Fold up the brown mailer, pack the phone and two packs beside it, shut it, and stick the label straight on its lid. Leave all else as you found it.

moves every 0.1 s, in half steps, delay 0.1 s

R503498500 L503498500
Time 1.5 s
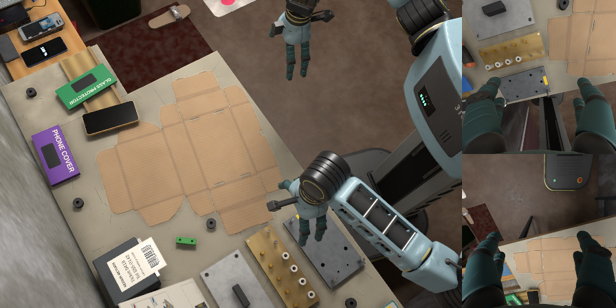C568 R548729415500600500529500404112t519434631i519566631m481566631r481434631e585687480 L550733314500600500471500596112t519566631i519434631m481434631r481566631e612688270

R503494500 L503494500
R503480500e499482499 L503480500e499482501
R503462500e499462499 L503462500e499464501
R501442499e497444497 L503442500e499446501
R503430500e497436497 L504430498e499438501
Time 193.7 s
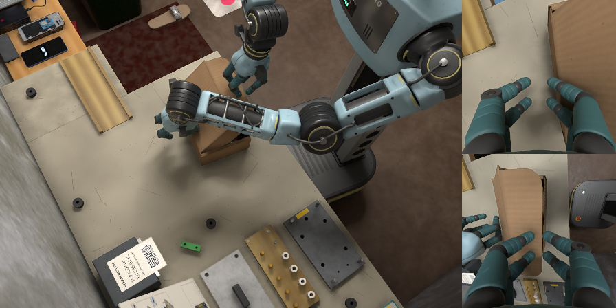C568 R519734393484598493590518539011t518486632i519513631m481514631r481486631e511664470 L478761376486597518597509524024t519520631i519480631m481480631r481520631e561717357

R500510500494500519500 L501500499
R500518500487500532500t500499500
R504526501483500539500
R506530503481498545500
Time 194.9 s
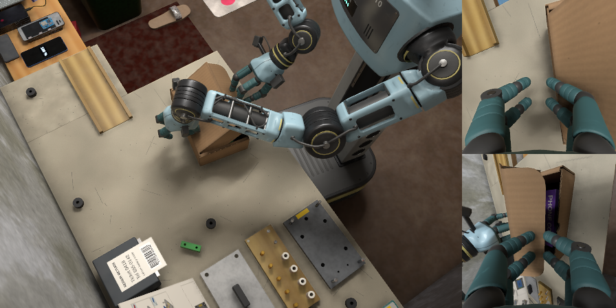C568 R519745393437573473567568529011t519487631i519514631m481514631r481486631e514664459 L478760376479597515596517524022t519518630i519480631m481480631r481519631e564721355

R494548497 L512496505482500540500t500504501
R494546497 L512494505482500543500r500503501
R497544500t500497501 L512494505482500546500t500505501r500504501
R501542501r500498501 L513494507481500548500t500506502
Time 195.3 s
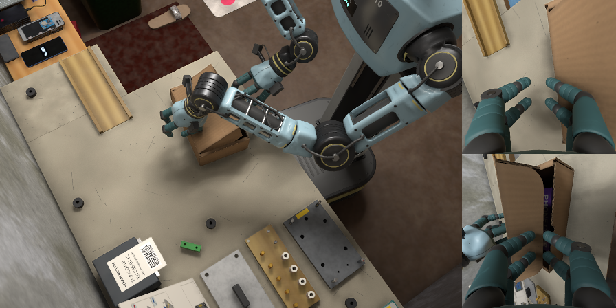C568 R518752393435570472565571528011t519487631i519514631m481514631r481487631e515668455 L479759376460591506590538521022t519518630i519480631m481480631r481518631e571728350

R506538503 L513494507481500548500r500505501
R507530504 L513496507482500540500t500506502
Rr500498500
Rt499497501 Lt499506501r500504501
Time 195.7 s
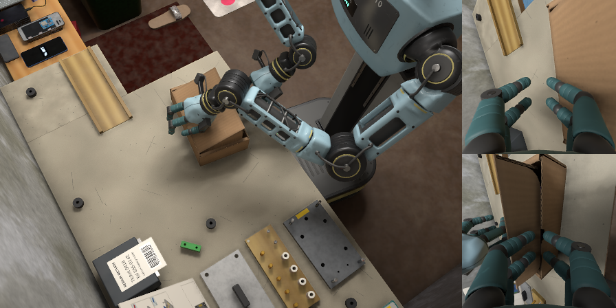C568 R519758393435571472565571528011t519487631i519514631m481514631r481487631e515672453 L480757376439579497578561517023t519519631i519480631m481480631r481520631e580734346

Rr500497500 L504506504497502506500
hold
R499500499 Lt500506500
Rt499496501 L503506503r500502500
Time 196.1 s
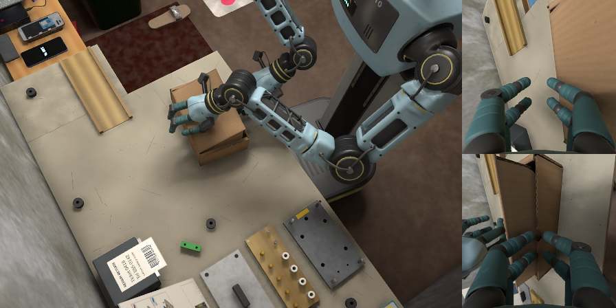C568 R520759393435571472565571528011t519487631i519514631m481514631r481486631e515673452 L480756376435576496575565515024t518519632i519480631m481480631r481521631e582735346

R499496501500500497500t500490500i500505500m500505500r500492501
R502476521504500490500t500489500r500491501
R502450540509500478500t500489501r500490501
R489432550513500471500t500491501 Lr500501500
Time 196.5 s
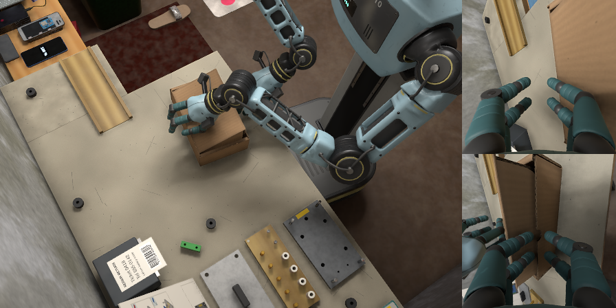C568 R520759394436572472566570529018t518483630i519517631m481517631r481484631e515672453 L480756376435576496575565515024t518520631i519480631m481480631r481521631e582735346

R474428549515500465500r500495500
R455448537515500463500r500501500 Lr500500501
R445478528515500463500t500503501r500504500 Lr500499500
R455524516513500468500t500505500 Lt501505501r500499500
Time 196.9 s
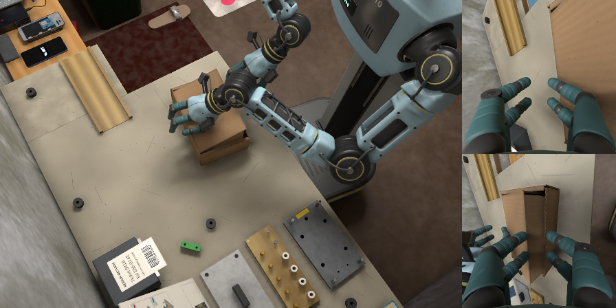C568 R517749401449583478576555533028t518475631i519519631m481519631r481477631e512663469 L480756377435576496575565515025t518521631i519480631m481480631r481522631e582735346

R472560507509500478500t500506500 L503502497
R490576502505500486500 L505484480497496503500r500499500
R499570501502500491500 L504462455497492506500
R501548501 L505456418496488507500t500503500
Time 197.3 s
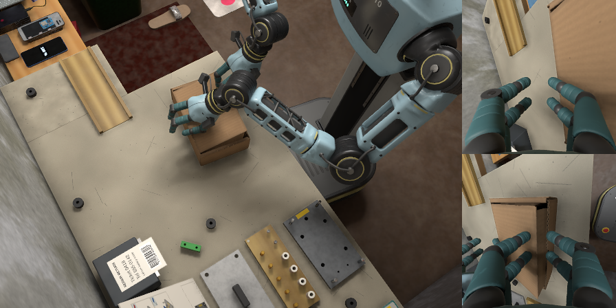C568 R511756403462591483583541536022t518481631i519519631m481519631r481480631e509667474 L480756376435576496575565515026t519522631i519480631m481480631r481521631e582735345

R502520504501500496500 L506464389495484509500t500497499
R496474510505500488500 L507476371493482510500t500495499
R488436519509500478500t501500500 L508484364492480512500
R466424531513500471500 L508490361492478512500e539486449
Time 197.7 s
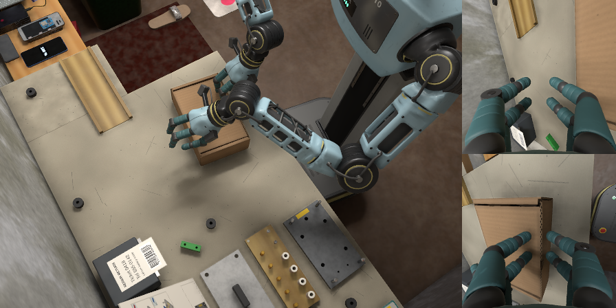C568 R511761404465592485585538537022t518481631i519519631m481519631r481481631e509670474 L481750361432573489571568518026t519522631i519480631m481480631r481520631e586734339

R445436542515500465500 L508496361491478510500
R424460550515500463500e500500559 L508506361491476513500
R416480553515500463500e496516545 L508516361489474515500
R434492540510500471500t499500500e497514527 L507524362489472515500
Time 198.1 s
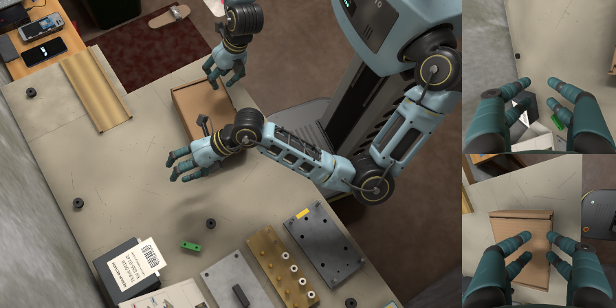C568 R505751409481598492590520539022t519481631i519519631m481519631r481481631e509667484 L482749339430568478564573523024t519520631i519480631m481480631r481520631e592732332

R463496526e498510511 L508528361489470515500
Re499506501 L508528364489470515500
L510528371489472515500
L507520406492478512500
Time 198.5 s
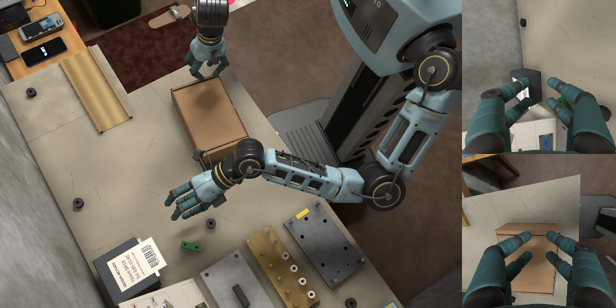C568 R496750414494600497592507540022t518481631i519519631m481519631r481481631e509668488 L483753317429561464554579528024t519520631i519480631m481480631r481520631e597731329

L505510447
L503504481
hold
R501500501
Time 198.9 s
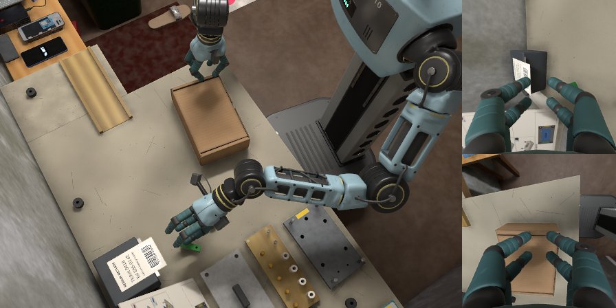C568 R496750414494600497592507540022t518481631i519519631m481519631r481481631e509668488 L483756304430556456547583530024t519520631i519480631m481480631r481520631e598732328

L501498501
L484504491
L453512468
L433516455t499499500i500502500m500502500r500497499
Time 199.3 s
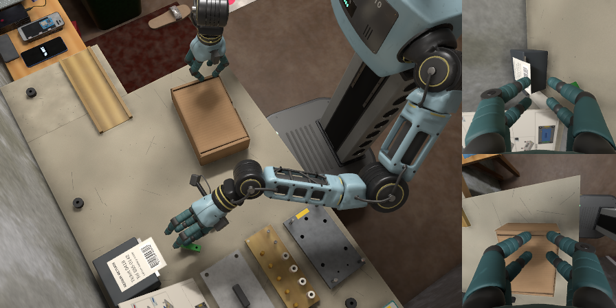C568 R496750414494600497592507540022t518481631i519519631m481519631r481481631e508668488 L483756304430556455547583530024t519520631i519480631m481480631r481520631e598732328

L427512452t499498500i500503500m500503500r500496499
L445506466t500499500i500502500m500501500r500497499
L467500480t500498499i500503499m500502499r500497499
Lt500499500m500502500r500499500
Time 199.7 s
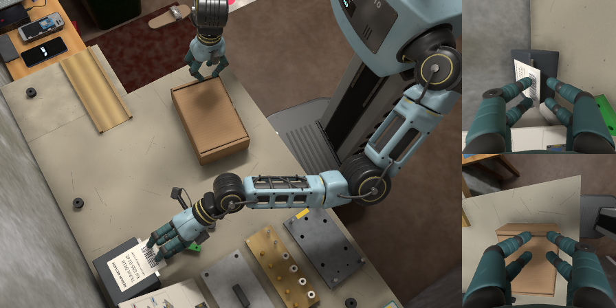C568 R496750414494600497592507540022t518481631i519519631m481519631r481481631e508668488 L472759296430556455547583530021t518519631i519482631m481482631r481517630e588728331

Lt500499500m500503500r500498500
Lt500497501i500503501m500503501r500497501
Lt500496501m500503501r500497501
Lt500496501i500503501m500504501r500496501
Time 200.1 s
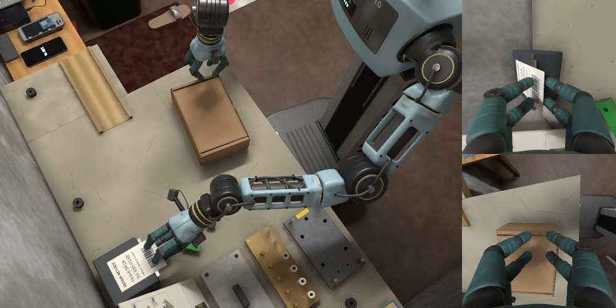C568 R496750414494600497592507540022t518481631i519519631m481519631r481481631e508668488 L471758296430556455547583530016t518516631i519485631m481485631r481515631e585727332

Lt500495500i500504500m500505500r500495500
Lt500494500i500505500m500506500r500495500
Lt500494500i500505500m500506500r500494500
Lt500494500i500505500m500506500r500495500
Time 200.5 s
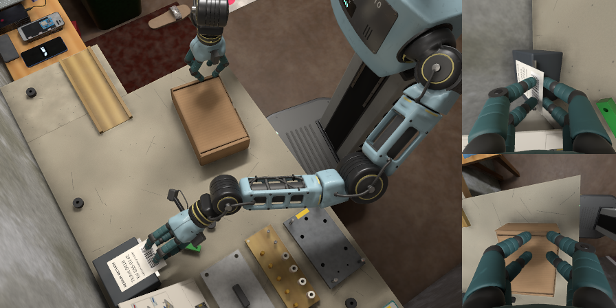C568 R496750414494600497592507540022t518481631i519519631m481519631r481481631e508668488 L471758296430556455547583530005t518510632i519489631m481491631r481510631e585727332

Lt500495500i500505500m500501500r500499500
Lt500497499i500503499m500504498r500497499
Lt500497498i500504498m500506497r500496498
hold
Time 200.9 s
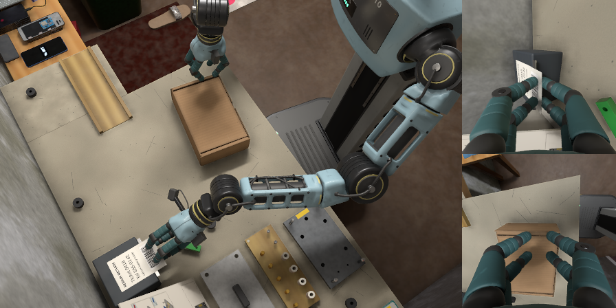C568 R496750414494600497592507540022t518481631i519519631m481519631r481481631e508668488 L471758296430556455547583530000t518507632i519491632m481491632r481508632e585727332

Lm500505498
L509486505504500493500
L522462512511500483500
L539434528519502471500
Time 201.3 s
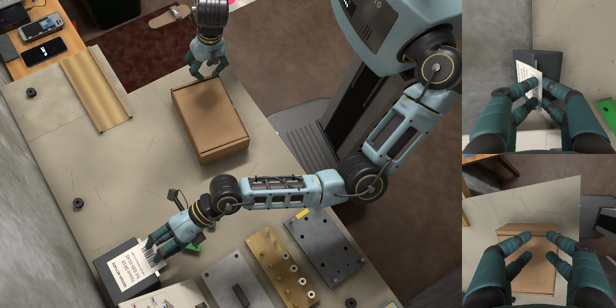C568 R496750414494600497592507540022t518481631i519519631m481519631r481481631e508668488 L471758296431557456548582531000t518507631i519491631m481492632r481507631e585727332

L556406546521506465500
L560396568521514465500
L551406590516526468500
L539420606512538473500
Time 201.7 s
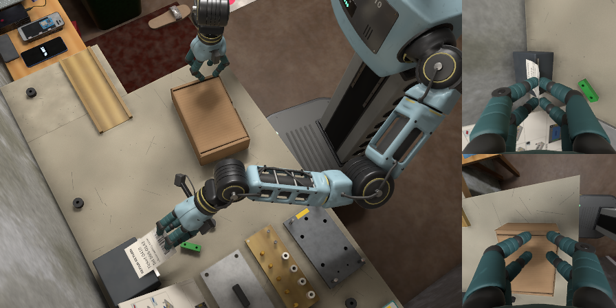C568 R497750414493600497592507540022t518481631i519519631m481519631r481481631e508668488 L479745303441572465562569537000t518506631i519492631m481493631r481507631e586723328

L532432616510546477500e494476489
L531444615508550483500
L529458608505552488500
L527474595502552491500
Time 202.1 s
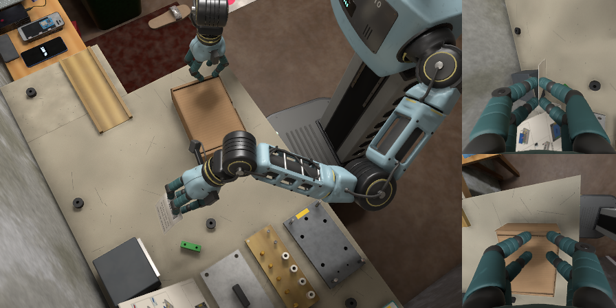C568 R496750414494600497592507540022t518481631i519519631m481519631r481481631e508668488 L484735320443580482577559524000t518506631i519492631m481493631r481507631e586720326

L524486587501554496500
L521494581501554499500
L519498580501554499500
L519498580501554499500
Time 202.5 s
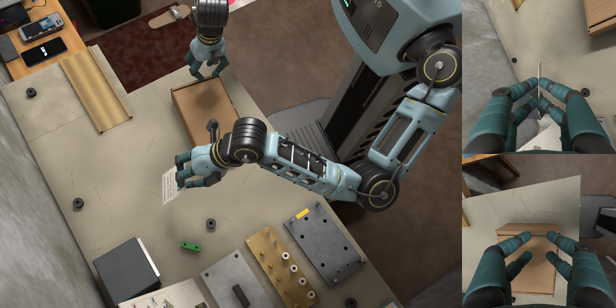C568 R496750414494600497592507540022t518481631i519519631m481519631r481481631e508668488 L487733334443582498582557501000t518506631i519492631m481493631r481507631e587720325

L519498580500554500500
L520498578501554501500
L520498578501554501500
L520498578501554499500
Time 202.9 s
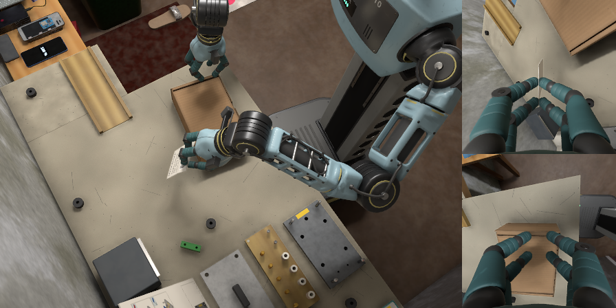C568 R496750414494600497592507540022t518481631i519519631m481519631r481481631e508668488 L490733347445582515579557478000t518506631i519492631m481493631r481507631e588721325

L520498578501554499500
L519498580500554500500
L520498578500554500500
L519500580500554500500
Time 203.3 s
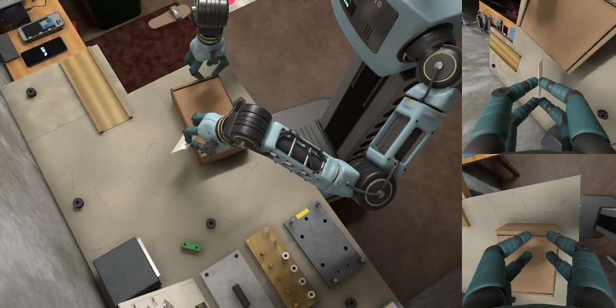C568 R496750414494600497592507540022t518481631i519519631m481519631r481481631e508668488 L492733359451582530569557456000t518506631i519492631m481493631r481507631e586722326

L519502583500552500500
L521504587500552500500
L523508594501552499500
L524510598501554499500
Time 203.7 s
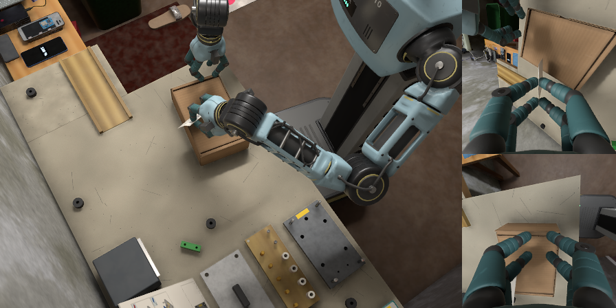C568 R496750414494600497592507540022t518481631i519519631m481519631r481481631e508668488 L495734373462582542554557438000t518506631i519492631m481493631r481507631e583722329

L524512601501554499500
L519508585501546501500
L514506556
hold
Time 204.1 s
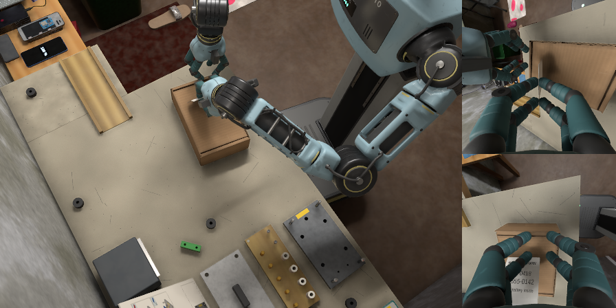C568 R496750414494600497592507540022t518481631i519519631m481519631r481481631e508668488 L499735387475582551536557426000t518506631i519492631m481493631r481507631e578722334

hold
hold
hold
L504510498
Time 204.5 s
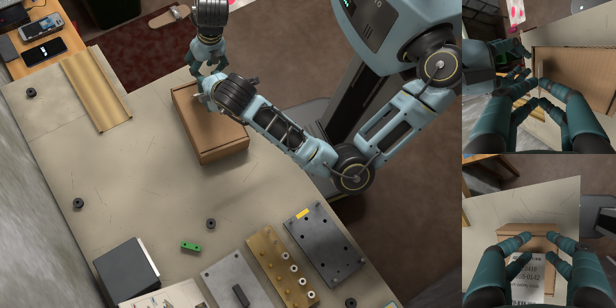C568 R496750414494600497592507540022t518481631i519519631m481519631r481481631e508668488 L499736390477582553533557425000t518506631i519492631m481493631r481507631e577722335

L506522497
L512534484
R503500494501500499500 L517540470
R503504462504500496500 L521552459
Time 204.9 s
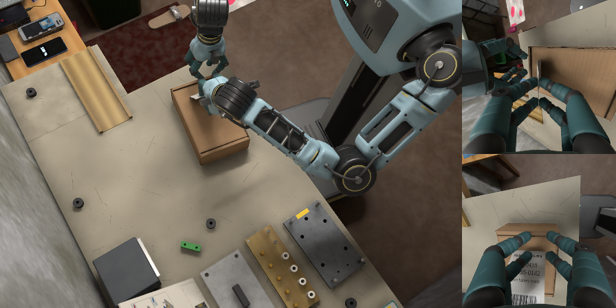C568 R496750414494600497592507540022t518481631i519519631m481519631r481481631e508668488 L500739388477582553533558425000t518506631i519492631m481493631r481507631e578724335

R502510423505500491500 L522562455t500499500
R504520395504500490500 L519574458
R505528388504500490500 L517574464
R506534416 L512556478
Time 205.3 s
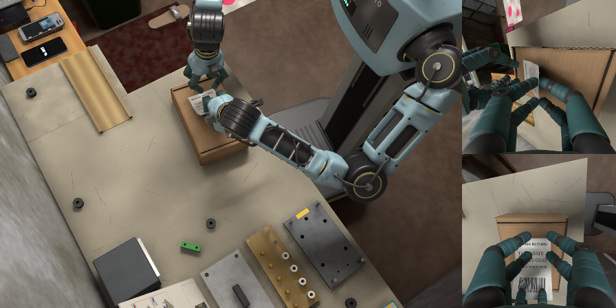C568 R496752403498600499592502540022t518481631i519519631m481519631r481481631e508671478 L503749382477582553533558425000t518507631i519492631m481493631r481507631e585727332

R506536452e507528442
R504536484 L504510501
R503534500 L500498506m500502499r500497499
R500524503 Lt500499500i500501500m500501500r500499500
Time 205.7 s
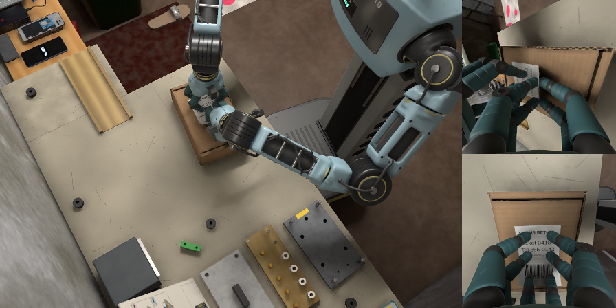C568 R497757395500600500592499540022t518481631i519519631m481519631r481481631e509676466 L504755380477582553533558425000t518507631i519492631m481493631r481507631e588729331

R501514501 Lt500501500i500499500m500499500r500501500
Lt500503500i500496500m500497500r500503500
Lt500505500i500494500m500494500r500506500
Rt501500500 Lt500518499i500484500m500484500r500518499
